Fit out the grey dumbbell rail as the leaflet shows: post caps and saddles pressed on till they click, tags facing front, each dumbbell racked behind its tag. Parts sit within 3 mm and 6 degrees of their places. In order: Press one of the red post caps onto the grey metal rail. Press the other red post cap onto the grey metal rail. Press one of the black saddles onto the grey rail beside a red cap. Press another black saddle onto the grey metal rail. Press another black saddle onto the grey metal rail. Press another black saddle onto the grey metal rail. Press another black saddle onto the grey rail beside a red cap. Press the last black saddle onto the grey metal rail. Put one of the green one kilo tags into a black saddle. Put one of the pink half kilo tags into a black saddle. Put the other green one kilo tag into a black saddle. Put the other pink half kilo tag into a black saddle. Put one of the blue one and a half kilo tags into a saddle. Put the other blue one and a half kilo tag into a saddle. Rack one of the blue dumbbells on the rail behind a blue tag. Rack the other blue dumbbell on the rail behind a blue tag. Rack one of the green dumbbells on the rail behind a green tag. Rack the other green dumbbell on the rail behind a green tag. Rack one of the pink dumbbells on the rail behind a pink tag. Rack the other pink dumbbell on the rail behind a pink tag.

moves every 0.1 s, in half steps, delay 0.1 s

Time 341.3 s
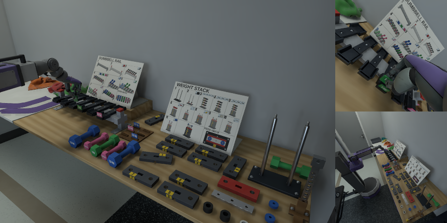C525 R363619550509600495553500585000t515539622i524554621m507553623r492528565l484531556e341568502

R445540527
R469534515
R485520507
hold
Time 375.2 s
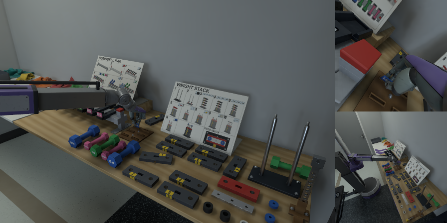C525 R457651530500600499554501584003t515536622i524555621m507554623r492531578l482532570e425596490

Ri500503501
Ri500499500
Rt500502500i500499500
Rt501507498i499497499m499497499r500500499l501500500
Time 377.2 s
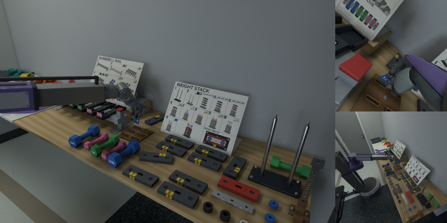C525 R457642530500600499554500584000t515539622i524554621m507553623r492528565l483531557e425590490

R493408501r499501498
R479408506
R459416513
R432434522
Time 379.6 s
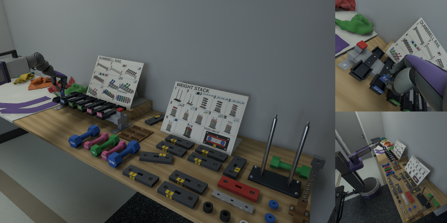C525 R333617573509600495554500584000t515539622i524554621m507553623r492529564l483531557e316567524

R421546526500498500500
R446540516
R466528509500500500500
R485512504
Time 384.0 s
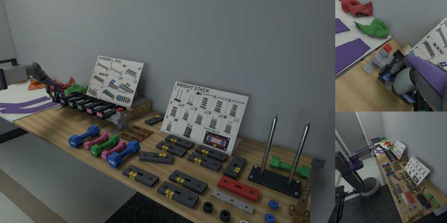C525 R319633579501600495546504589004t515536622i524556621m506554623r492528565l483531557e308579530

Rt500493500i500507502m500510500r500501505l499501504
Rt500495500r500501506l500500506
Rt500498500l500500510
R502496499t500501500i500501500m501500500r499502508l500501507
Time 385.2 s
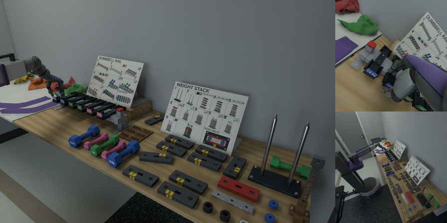C525 R330622569500600496558503582043t515519622i524577623m506577623r492532578l482532570e313571523

R603498408500536500500
R608500407500536500500
R608500407500536500500
R606500406502538499500
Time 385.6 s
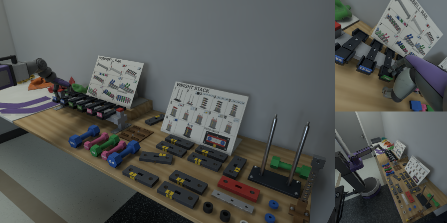C525 R351622551498600497576503565044t515518622i524577623m506577623r492532578l482532571e325571509

R606500406500538497500
R605500407499538498500
R606500406499536498500
R606498406499536498500
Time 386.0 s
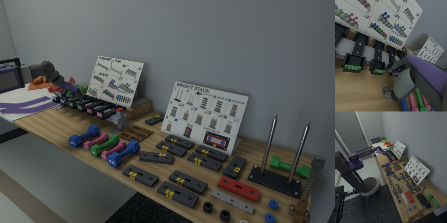C525 R372622532498600498590503543044t515518622i524577623m506577623r492532578l482532571e338571496

R606500406499538498500
R606500408500538497500
R606504408500538497500
R605510407499536498500
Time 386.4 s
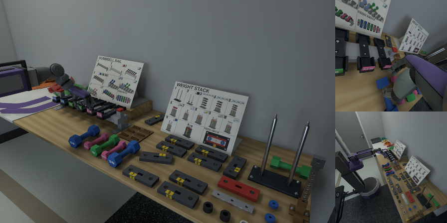C525 R393622513498600500598502519044t515518622i524577623m506577623r492532578l482532571e352571485

R605518407499536498500
R606524408497538497500
R606532408499538496500
R606540408500538497500
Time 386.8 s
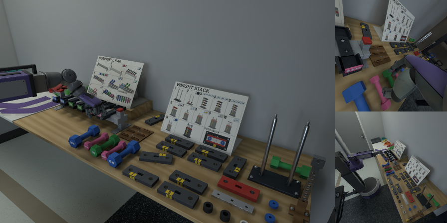C525 R414626495498600500600502493044t515518622i524577623m506577623r492532578l482532571e368574476

R605546407499536498500
R606550408499536498500
R606546408497536497500
R600540414497536497500
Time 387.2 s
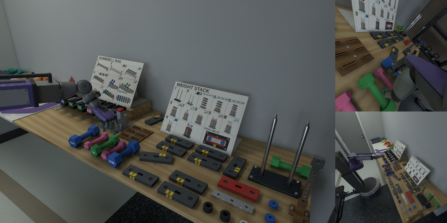C525 R435636476499600501595502468044t515518622i524577623m506577623r492532578l482532571e386581468

R586532425499532498500
R570526438500524497500
R550518457500516497500
R530510473499510498500
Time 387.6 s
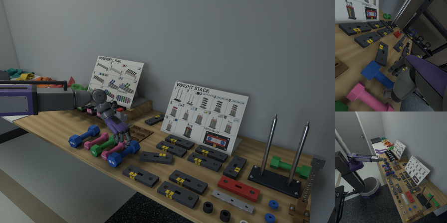C525 R452642462499600501586501450044t515518622i524577623m506577623r492532578l482532571e403588461

R514504489499506498500
hold
hold
hold
hold
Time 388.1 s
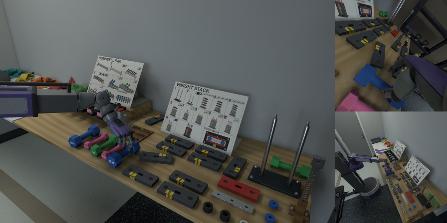C525 R455643459500600500585500447044t515518622i524577623m506577623r492532578l482532571e407589459

hold
R498500501
R497500503
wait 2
R499498498
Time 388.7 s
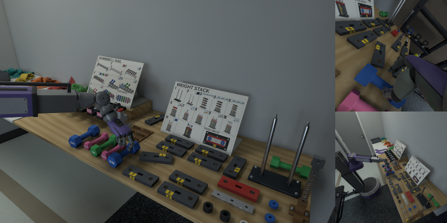C525 R454643460500600500585500447044t515518622i524577623m506577623r492532578l482532571e407589460

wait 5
R494504499
R492512499
R492524499
R496532501
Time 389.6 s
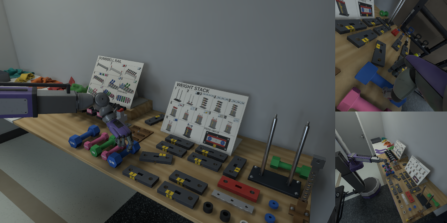C525 R453645460500600500585500447044t515518622i524577623m506577623r492532578l482532571e406590459

R497536500
R499534498
R499528498
R500518500
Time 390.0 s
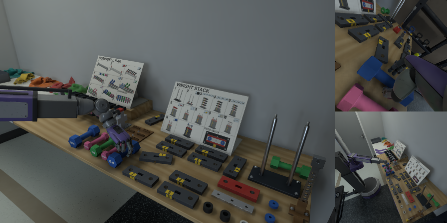C525 R453652460500600500585500447044t515518622i524577623m506577623r492532578l482532571e406596459

R500508500
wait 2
Rt500503500i500498500m500498500
Rt500506500i500495500m500494500
Rt500510500i500491500m500491500
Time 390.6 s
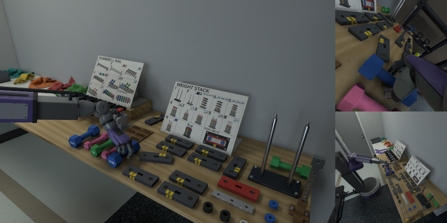C525 R453654460500600500585500447043t515519622i524577623m506577623r492532578l482532571e406598460

Rt500511500i500490500m500489500
Rt500511500i500489500m500489500
Rt500498500i500494500m500494500
Rt500501499m500498499
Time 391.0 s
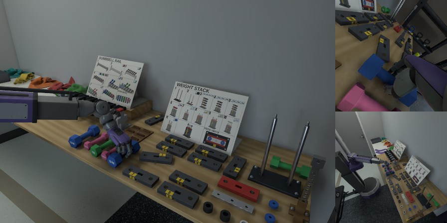C525 R453654460500600500585500447024t515527623i524566623m506566623r492532578l482532571e406598460

Rt501512496i499495499m500494497r500499498l501500499
Rt503523492i498491498m499490496r500499496l501499496
Rt504529488i498487496m499486494l502499496
Ri498487496r500499496l502499496
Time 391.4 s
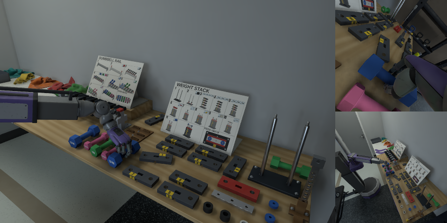C525 R453654460500600500585500447021t515528622i524564623m506564623r492531576l482532568e406598460

Ri498486496m499486494r500499496l502500496
Rt503527489r500499496l501499496
Rr500499496l501499496
Rr500499496l501499496
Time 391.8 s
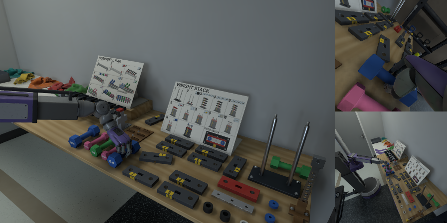C525 R453654460500600500585500447020t515529622i523564623m506564623r492530572l483531563e406599460

hold
Rr500499496l500500498
hold
Rr500499496l500501499
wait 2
R499488498r500500497l500501499
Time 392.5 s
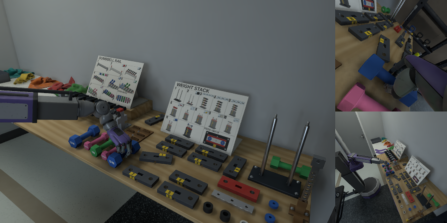C525 R453654460500600500585500447020t514529622i523564623m506564623r492528566l483530558e406599460

R499476498
R496452501500498500500
R491426508500492500500
R479406522500482500500
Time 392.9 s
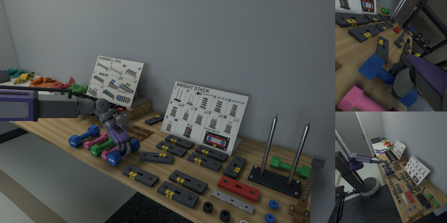C525 R453650460500600500585500447021t515529622i523565623m506564623r492528565l483531557e406596459

R466386538500472500500
R449382557500460500500
R436390573500448500500
R426414586502438499500
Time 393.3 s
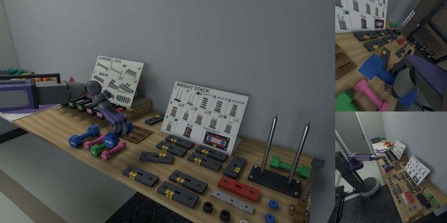C525 R445630469500600500595500468021t515529622i523565623m506564623r492528564l483531556e398580461

R422430592502434499500
R421454593502432499500
R421472593501432502500
R419486594501430502500
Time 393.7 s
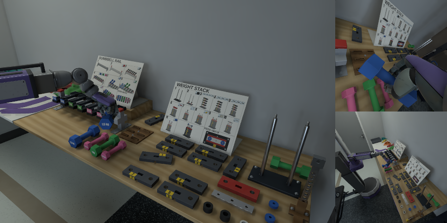C525 R430619488501600499599500513021t515529622i523565623m506564623r492528564l483531556e384570465

R421490593501432502500
R421492593503432500500
R421490593504432502500
R421490593503432503500
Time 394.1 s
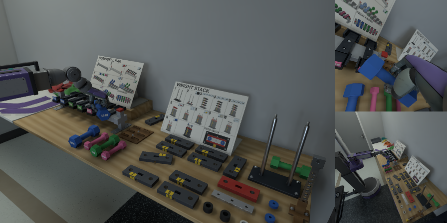C525 R414619507501600499582500558021t515529622i523565623m506564623r492528564l483531556e375569470

R422490594501432502500t502527489r500501498
R421490596503432500500
R421490596504432502500
R421490596503432503500
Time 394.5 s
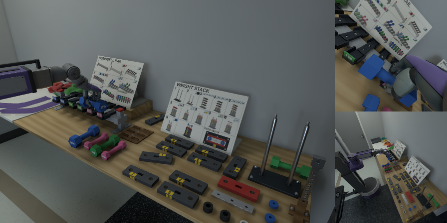C525 R398619526501600499547500589021t514529622i523564623m506564623r492529564l483531556e371569480

R422490594503432503500
R421490593503432503500
R419490594503432503500
R421490596501432502500
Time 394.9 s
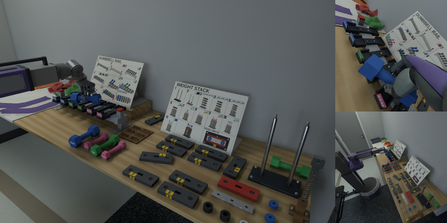C525 R382619545501600499500501600021t514529622i523564623m506564623r492529563l483531556e370569495

R424490593501432502500
R422488594501432502500
R421488596500432503500
R424488593500434503500
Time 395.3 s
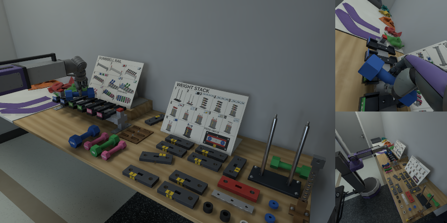C525 R366619565501600500454501589021t514529622i523564623m506564623r492529563l483531556e369569516

R427492588501436504500
R437500575503446503500
R448508560501456502500
R466512541501470502500
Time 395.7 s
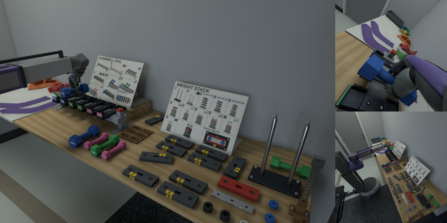C525 R352620582501600500422501563021t514529622i523564623m506564623r492529563l483531556e365569541

R479512525500482503500
R492504509501492502500
hold
hold
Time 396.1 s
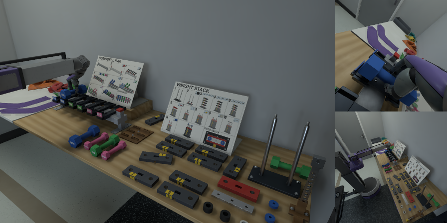C525 R348624587500600500415500553021t514529622i523564623m506565623r492529563l483531556e363573551

R502488496500500500500
hold
hold
hold
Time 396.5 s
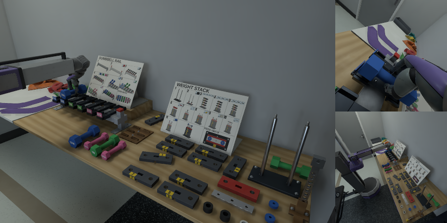C525 R348624586500600500415500553021t514529622i523564623m506564623r492529563l483531556e363573551

hold
hold
hold
hold
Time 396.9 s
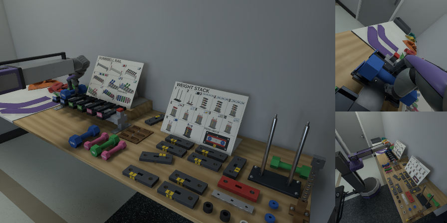C525 R348624586500600500415500553021t514529622i523564623m506564623r492529563l483531556e363573551

hold
R502486496
hold
hold
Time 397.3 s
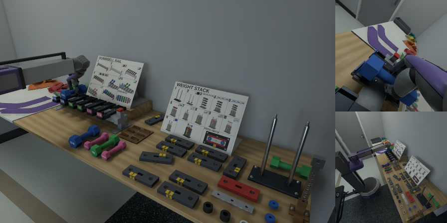C525 R348624586500600500415500553021t514529622i523564623m506564623r492529563l483531556e364573551

hold
R500500497499502498500
R502512496499504498500
R502518496
R500516497
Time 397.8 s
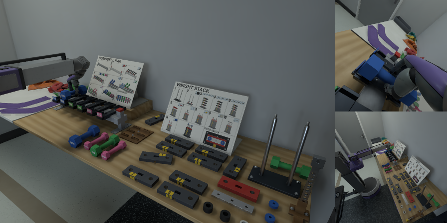C525 R348626586501600499416501554021t514529622i523564623m506564623r492529563l483531556e363575551

R500510497
R500504497
R500496497
R500494497
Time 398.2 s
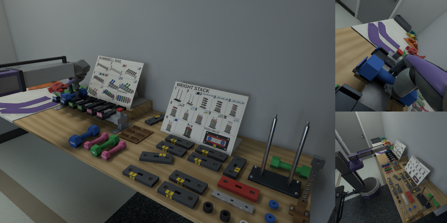C525 R348631586501600499416501555021t514529622i523564623m506564623r492529563l483531556e363579551

hold
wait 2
R500500497t502514496i499493499m500492497
Rt499500500i500501500m500501500r500500499
R500500497t500499500r500500499
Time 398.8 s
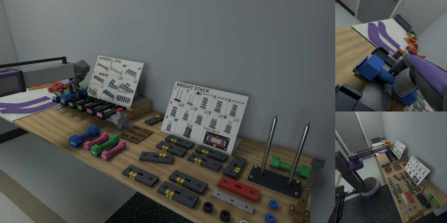C525 R348632586501600500416501555021t513528622i523564623m506564623r492529563l483531556e363580551

Rm500501500r499500500
Rt500500499i500501500m500501500r499500500
Rt500499500m500501500r500500499
Rt500495500i500505500m500505500r500500501l500500501
Rt501493500i500508500m500508500r500501507l500500506
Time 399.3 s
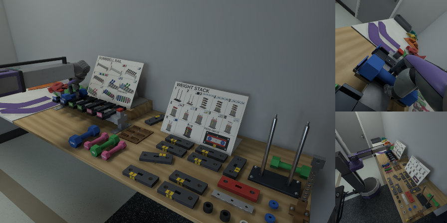C525 R348632586501600499416501554026t513526622i523566623m506567623r492529564l483531556e363580551

Rt501492500i500511500m500510500r499501506l500500509
R500494497i500507500l500501510
R500486497t501498500r500501503l500501505
R502474496m501501499r500501503l500501504
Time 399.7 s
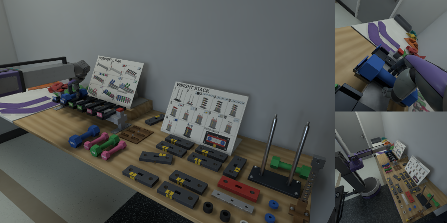C525 R348632586501600499416501554044t514518622i523577623m506577623r492530571l482531565e363580551

R504454492r500501503
R509436482r499501503
R518432465504500499500r499501503l500501502
R529438443507498496500l500501502
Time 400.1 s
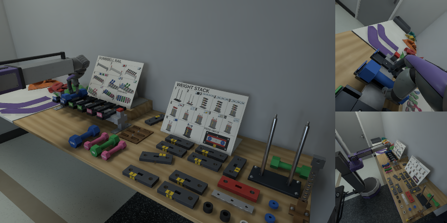C525 R349622584501600500416501554044t515518622i523577623m507577623r491531575l482532567e364573550

R541458417509498498500r500500502
R550474397509498498500
R559486382507496496500
R562490377506496495500l501500501
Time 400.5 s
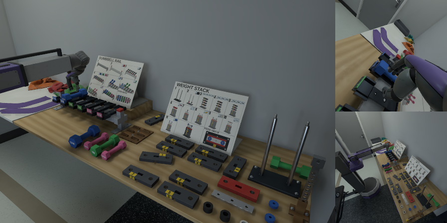C525 R358614567503600507415499553044t515518622i523577623m507577623r491531578l481533569e369565533

R562494377505496496500l501500502
R562498377500496497500l500500501
R565504377497496497500l500500501
R565514377496496498500
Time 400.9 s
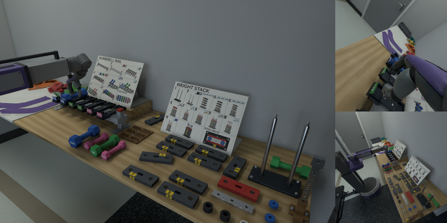C525 R371614542505599510414499551044t515518622i523577623m507577623r491531578l482533570e377565509

R564536379491496502500
R565560380487496506500
R565586383485496507500
R561596388488496507500
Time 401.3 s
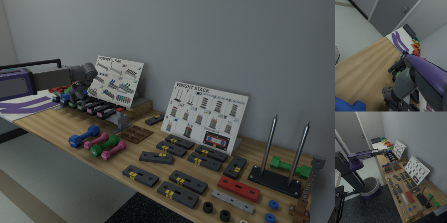C525 R383623518503600505413500549044t515518622i523577623m507577623r491531578l482533570e388570490

R551592401491496505500
R542574422
R528552446
R518532468
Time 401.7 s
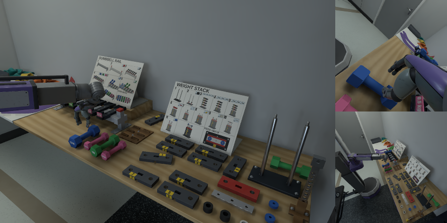C525 R393640499500600501412499547044t515518622i523577623m507577623r491531578l482533570e399585476

R507514484
R503504495
hold
hold
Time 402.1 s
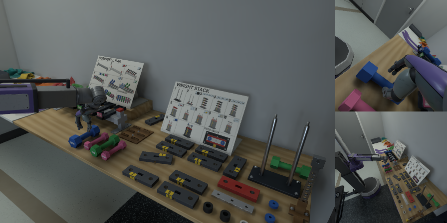C525 R394643496500600500412500547044t515518622i523577623m507577623r491531578l482533570e400589472

hold
hold
hold
R498500501
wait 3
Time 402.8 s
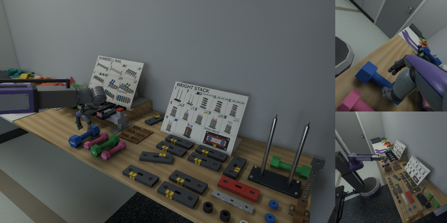C525 R394643497500600500412500547044t515518622i523577623m507577623r491531578l482533570e400589473

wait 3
R496506498500498500500
R494514499
R494524499
R497532500
R499536498
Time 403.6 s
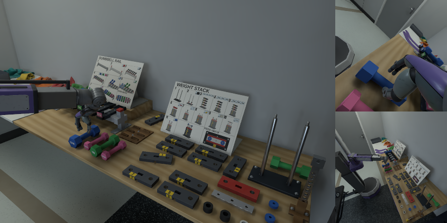C525 R394646497500600500411500546044t515518622i523577623m507577623r491531578l482533570e400591473

R500534500
R500528500
R500518500
R502508499
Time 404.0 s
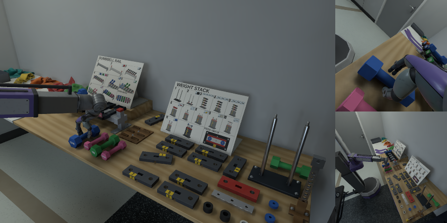C525 R393653497500600500411500546044t515518622i523577623m507577623r491531578l482533570e400597473

hold
R499500498
hold
hold
Rt500504500i500496500m500497500
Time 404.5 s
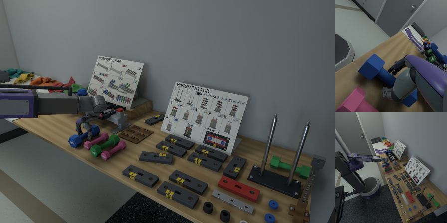C525 R394654497500600500411500546044t515518622i523577623m507577623r491531578l482533570e400599473

Rt500507500i500492500m500494500
Rt500510500i500490500m500491500
Rt500511500i500489500m500489501
Rt500511500i500494500m500489500
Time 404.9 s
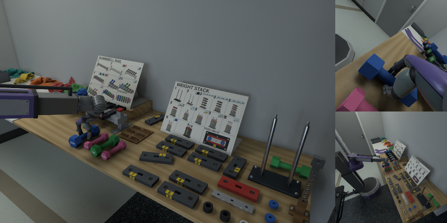C525 R394654497500600500411500546029t515526622i523569623m507570623r491531578l482533570e400599473

Rt500498500i500494499m500495500
Rt500502499i500497500
Rt501513495i499492498m499494497r500499498l501499499
Rt503524491i498488497m499490495r500499496l501499496
Rt504529488i498485496m499487494l502499496
